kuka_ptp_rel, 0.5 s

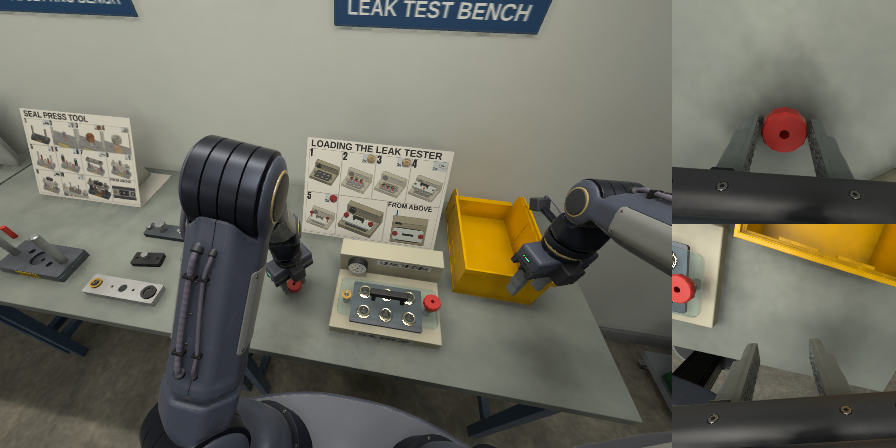R joints 3 8 -3 104 -21 67 -18, 399 -309 208, 0 0 -100, 34 -94 0, 44. L joints -34 46 -43 112 18 33 35, 427 195 24, 0 0 -100, 76 -65 0, 44. Torso joints 539. Base. Camera 51 13 702, 67 12 -73, 17 -99 0

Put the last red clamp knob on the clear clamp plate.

L: PTP_REL {A1 -1.45, A2 -1.35, A3 -1.28, A4 -0.16, A5 -0.87, A6 1.84, A7 0.71}
L: GRIP(0.0)
